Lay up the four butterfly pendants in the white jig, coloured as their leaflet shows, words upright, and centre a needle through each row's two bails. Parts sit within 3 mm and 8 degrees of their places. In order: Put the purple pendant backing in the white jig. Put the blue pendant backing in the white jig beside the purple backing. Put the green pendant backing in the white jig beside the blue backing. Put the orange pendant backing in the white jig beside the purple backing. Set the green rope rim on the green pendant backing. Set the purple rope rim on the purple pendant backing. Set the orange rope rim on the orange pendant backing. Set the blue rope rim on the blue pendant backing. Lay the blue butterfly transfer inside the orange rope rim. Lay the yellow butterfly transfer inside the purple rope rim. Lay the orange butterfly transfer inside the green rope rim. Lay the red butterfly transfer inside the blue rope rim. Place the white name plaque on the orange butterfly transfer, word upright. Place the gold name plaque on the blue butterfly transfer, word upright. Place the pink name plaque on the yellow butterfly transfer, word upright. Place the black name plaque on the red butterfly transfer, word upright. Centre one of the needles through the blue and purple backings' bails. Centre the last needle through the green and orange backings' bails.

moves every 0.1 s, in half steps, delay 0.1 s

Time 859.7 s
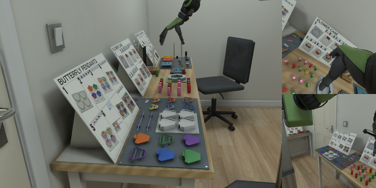C519 R544541595500600500402500520096t515488623i521606624m504606625r487607622e607432601

hold
B500500502
B499500507
B498500515
B496500523
R500498498 B495500531
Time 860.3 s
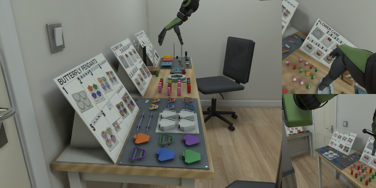C519 R540541591500600500401500516096t515488623i521606624m504606625r487607622e603432600

B494500538
R500500498 B493500544
R498500498 B492500550
B491500556
B491499562
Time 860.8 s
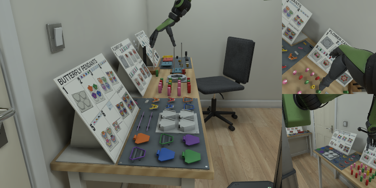C519 R526541572500600500400500499096t515488623i521606624m504606625r487607622e586432591

B490499567
R500500498 B489499571
B488499575
R502498498 B488499578
B487499580
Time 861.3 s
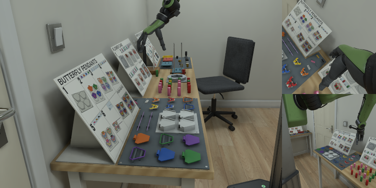C519 R511541537500600500404500472096t515488623i521606624m504606625r487607622e564432571

B487499583
B487499584
B487499585
B487499585
B487499584
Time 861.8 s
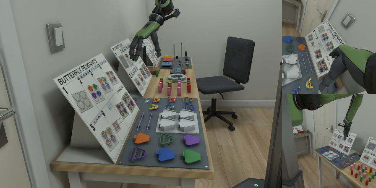C519 R506541494500600500417500444096t515488623i521606624m504606625r487607622e546431542

B487499583
B487499580
B488499578
B488499574
B489499570
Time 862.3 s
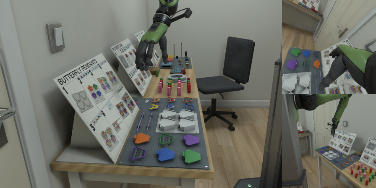C519 R514541453500600500437500422096t515488623i521606624m504606625r487607622e537431511

B490499565
B491499561
B491499555
B492499549
R500500502 B494499542
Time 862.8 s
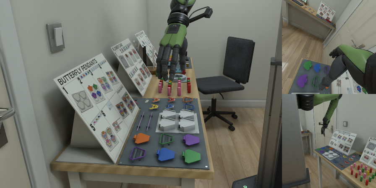C519 R527541425500600500456500410096t515488623i521606624m504606625r487607622e537431487

B495499535
B496499528
R498500500 B497500521
B498500514
R498500502 B499500507
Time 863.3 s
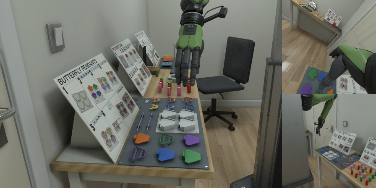C519 R535541414500600500465500406096t515488623i521606624m504606625r487607622e539432477

B502500503
B508500502
B516500504
B524500507
B531500511
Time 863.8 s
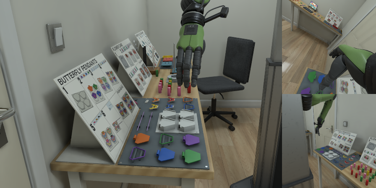C519 R533541408500600500466500406096t515488623i521606624m504606625r487607622e537432471

B537500513
B543500514
B549501516
B555501517
B560501517
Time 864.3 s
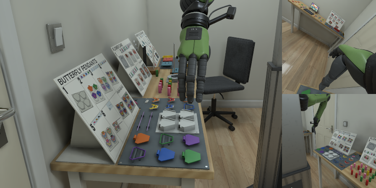C519 R530541378500600500471500404096t515488623i521606624m504606625r487607622e530432441

B563501517
B566501519
B569501519
B572501520
R502500498 B573502521
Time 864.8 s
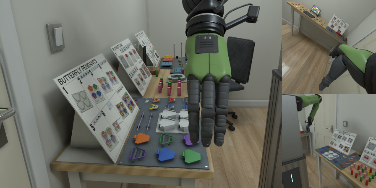C519 R526541335500600500477500403096t515488623i521606624m504606625r487607622e522432398

B573502521
B573502519
B571501518
B569501518
B567501519
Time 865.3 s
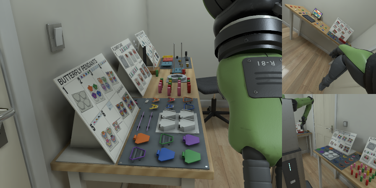C519 R526541288500600500484500401096t515488623i521606624m504606625r487607622e518432351

B564501518
B560501516
B555501515
B550501514
B544501512
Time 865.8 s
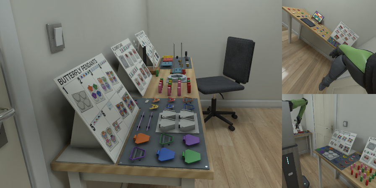C519 R529541250500600500491500400096t515488623i521606624m504606625r487607622e516432312

B538501510
B532501507
B525501505
B517500503
B510500501
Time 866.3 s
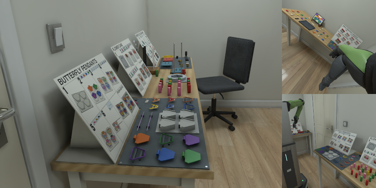C519 R531542231500600500493500400096t515488623i521606624m504606625r487607622e516432293

B503500499
B500500495
B501500488
B503500480
R498502498 B503500472
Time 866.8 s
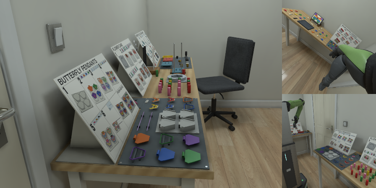C519 R527541234500600500490500400096t515488623i521606624m504606625r487607622e515432295

B504500465
B505500459
B505500452
B506500446
B507500440
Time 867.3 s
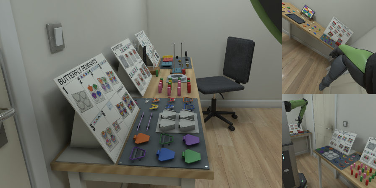C519 R510541250500600500474500403096t515488623i521606624m504606625r487607622e508432313

R500500500 B507500435
B508500430
B509500427
R500500502 B509500423
B509500419
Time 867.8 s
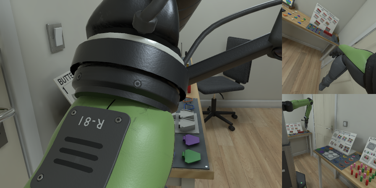C519 R490541281500600500450500413096t515488623i521606624m504606625r487607622e504432342

B509500416
B510499415
B510499414
B510499414
B510499414
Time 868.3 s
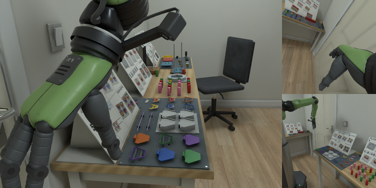C519 R477542324500600500426500433096t515488623i521606624m504606625r487607622e509432378

B510499415
B509499416
B509499419
B509499422
B509500426
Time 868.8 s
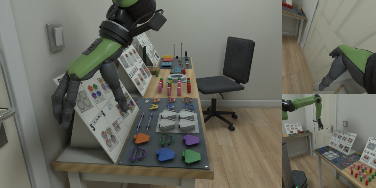C519 R477541367500600500409500458096t515488623i521606624m504606625r487607622e525432409

B508500430
B508500435
B507500439
B506500445
B505500452
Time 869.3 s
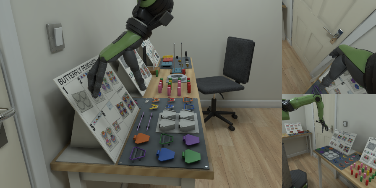C519 R487541400500600500402500481096t515488623i521606624m504606625r487607622e543432429

R500498498 B505500459
B504500466
B503500473
R500500498 B503500480
B502500487
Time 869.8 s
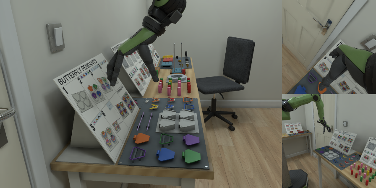C519 R494541415500600500400500493096t515488623i521606624m504606625r487607622e554432437

R499500496
hold
hold
R500500500
hold
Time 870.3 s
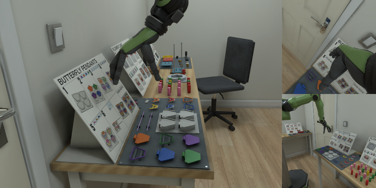C519 R495541416500600500400500494096t515488623i521606624m504606625r487607622e554432438

hold
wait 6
Ri499500500m500496500
Ri497500500m500476497r500484501
Ri496500500m501449480r500456492
Ri495500500m502445456r502438465
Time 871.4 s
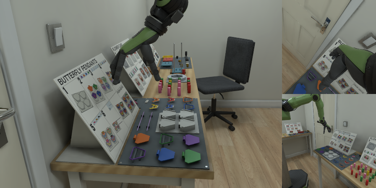C519 R495541416500600500400500494089t515488623i518606624m504579621r487587622e554432438

Rm502466457r503453448
Rm501488474r502479458
Rm501497492
Rm500499495r500499493
Rr500500496
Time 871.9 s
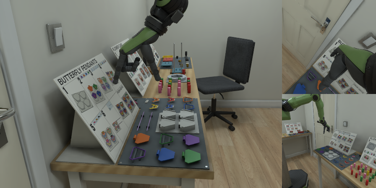C519 R495541416500600500400500494071t515488623i515605624m506543577r490540569e554432438

hold
Rt500502501i500494502m500500499
R511508512498502500500t500511501i500484500
R524520528496506501500t500512501i500484498
R542534542494510501500t500513501i500489495
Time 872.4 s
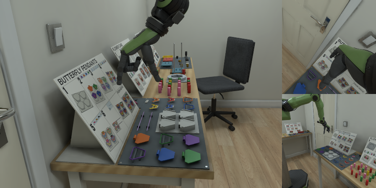C519 R497543418500600499400500496057t515495624i515590624m506544575r490540567e558435441

R558546551494512501500i501489484
R568556549494514501500i501489485
R572558542492514502500t500500497i501490489
R574562533492514500500t500505493i501490497
R577564525494512499500t500510486i501488500
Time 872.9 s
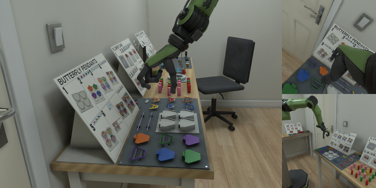C519 R515558430498600492400499508038t516505623i516574608m506544575r490540567e583454452

R577562517494512499500t500511484i501489500
R573560509494512499500t501510488i501495500
R562550501494510499500t501509494i500497500
R544536497496508499500t501510498
R522518497t501511500
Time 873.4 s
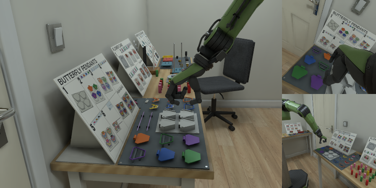C519 R532572432497599486402500518016t517522607i518564608m506543574r490540567e605471452

R508506498t501506500
Rt500500499i501496498m500500499r500500499
R500500500t500498499i500500499m500501500
Rt500502500m500500501
Rt500504499i500497499m500500499r500501499
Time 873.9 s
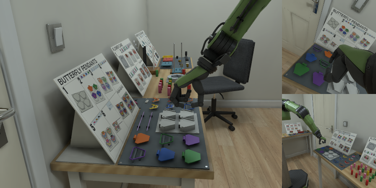C519 R533573432498599486402500518011t517527606i518563607m506544574r490540566e606472451

Rt500500501i500500501m500500499
Rt500501500i500499500m500500499r500500501
Ri500502501m500500501
hold
R494494499
R485488499
